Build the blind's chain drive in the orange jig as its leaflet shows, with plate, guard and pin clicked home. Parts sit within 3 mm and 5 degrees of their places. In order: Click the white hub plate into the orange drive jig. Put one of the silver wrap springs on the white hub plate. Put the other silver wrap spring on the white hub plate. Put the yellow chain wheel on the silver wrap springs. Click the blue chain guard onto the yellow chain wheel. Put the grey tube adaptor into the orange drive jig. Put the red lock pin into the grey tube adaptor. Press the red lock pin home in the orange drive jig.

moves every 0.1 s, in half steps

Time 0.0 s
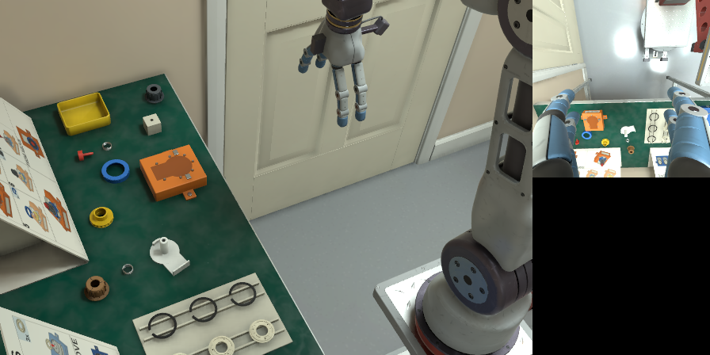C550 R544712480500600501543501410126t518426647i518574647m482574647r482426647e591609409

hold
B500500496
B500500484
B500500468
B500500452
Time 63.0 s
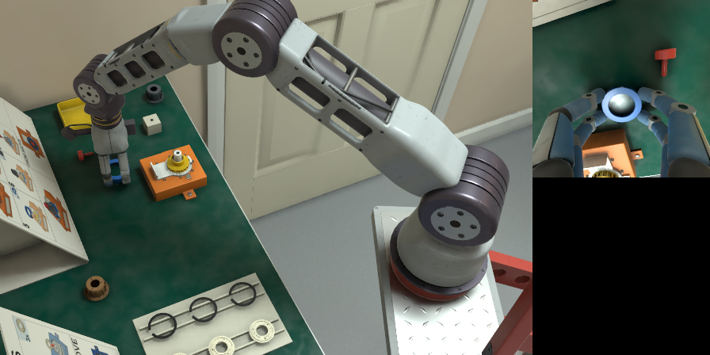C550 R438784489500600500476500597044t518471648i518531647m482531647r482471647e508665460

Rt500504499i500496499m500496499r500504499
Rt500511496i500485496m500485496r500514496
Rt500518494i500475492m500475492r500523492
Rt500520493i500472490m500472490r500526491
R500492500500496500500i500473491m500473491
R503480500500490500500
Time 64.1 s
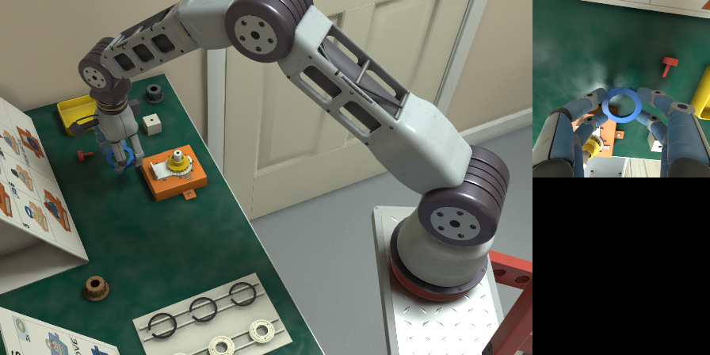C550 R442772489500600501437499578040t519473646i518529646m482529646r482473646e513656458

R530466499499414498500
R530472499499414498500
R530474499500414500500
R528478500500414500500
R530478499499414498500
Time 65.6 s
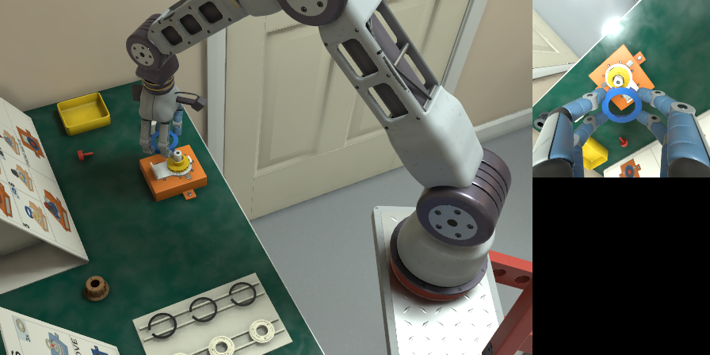C550 R466760489501600500487500401040t519473646i518529646m482529646r482473646e530637457

R529524498500420500500
R524534499500428500500
R518540501500446500500
R513538500500466500500
R506530501500484500500
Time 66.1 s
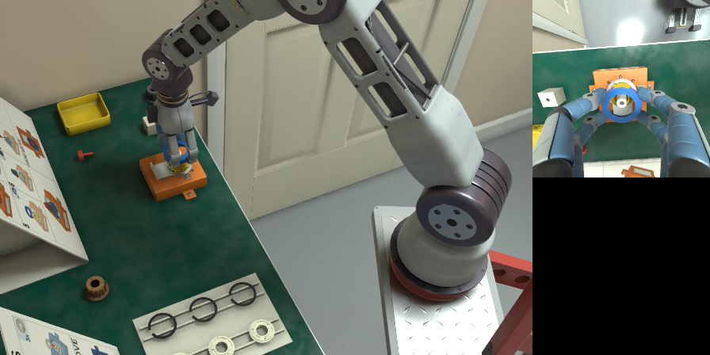C550 R471768489500600500541500409040t519473646i518529646m482529646r482473646e529638458

R503516500500494500500
hold
R500502500
Rt499518494i501474491m501474491r501525492
Ri501474491m501474491r501525492
Ri501474492m501474492r501525492
Ri501474492m501474492r501525492
Ri501474492m501474492r501525492
Ri502474492m502474491r502525492
R500500500498498501500t499523492i501468488m501468488r501530488
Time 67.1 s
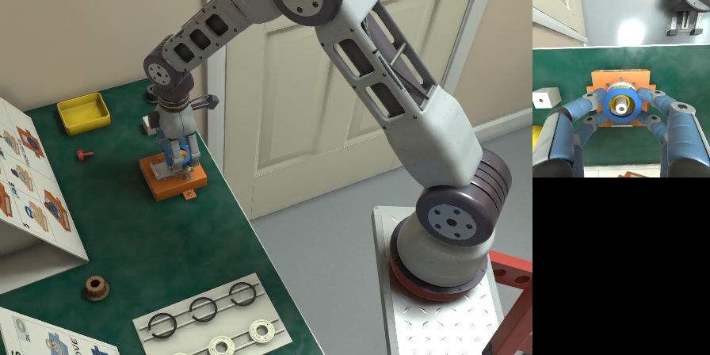C550 R471770489500600500544500410040t519473646i518529646m482529646r482473646e528639459

R500502500498494501500t499533485i501454477m501454477r501544477
R498504501500492500500t499536483i501451474m501451474r501547474
R497508500t499536482i501451473m501452473r501547474
R499512498500498500500i501452474m501452473r501547474
R500518500i501451473m501452473r501547474
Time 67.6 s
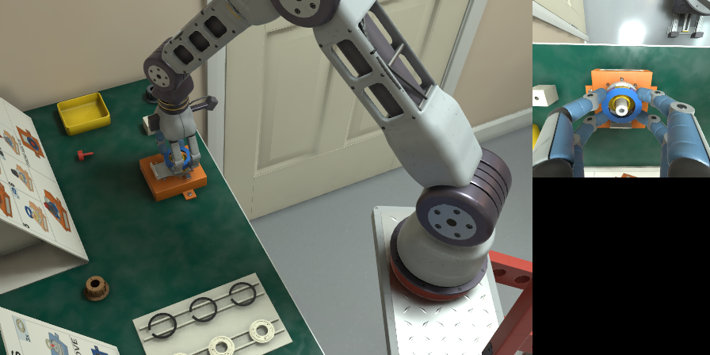C550 R471772489500600500548500412039t519474646i518529646m482528646r482473645e527640459

R501522502t499535483i501451473m501452473r501547474
R500522500i501451474m501452473r501547474
R500518500i501451474m501452473r501547474
R500516500i502451473m502452473r502547474
R500520500i502451473m502452473r502547474
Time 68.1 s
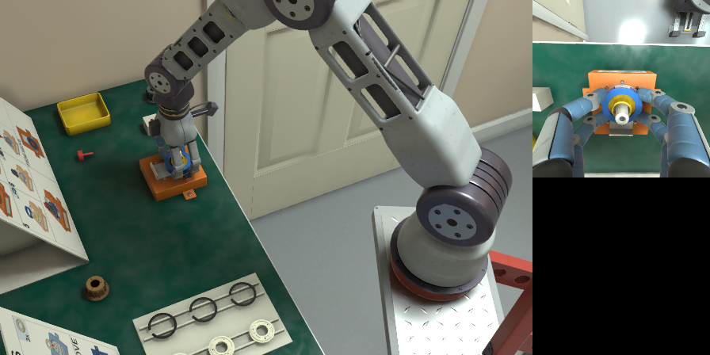C550 R471776489500600500548500412039t520474645i518529646m482528646r482474645e526642460

R500522500i502451473m502452473r502546475
R502524499
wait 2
R502518499
R502514499
R502506499
R500498500
R500494500
R500492500
hold
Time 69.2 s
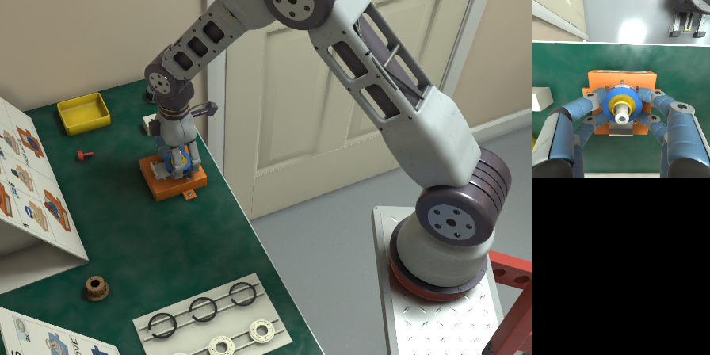C550 R471776489500600500548500412039t520474645i518529646m482528646r482474645e526642460

R500492500
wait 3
R500494500t499519494i500472491m500473491r500526491
R500496500t500499500i500499500m500499500r500501500
R500498500i500500499m500499500r500500501
Ri500500499m500500499r500500499
Rt500500499m500499500r500500499
R502498499i500499500m500499500
R502492499t500496500i500503500m500503500r500496500
